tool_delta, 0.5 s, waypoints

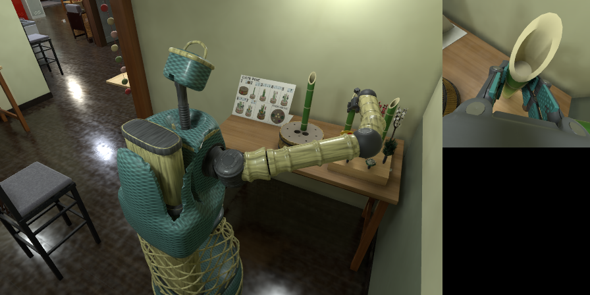R 760 827 1480, 14 67 73, 98 0 -19, 36. Base. Camera 1020, -2 59 80, 100 3 0

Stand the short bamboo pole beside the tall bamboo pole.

R489364352501500500490 B500500500
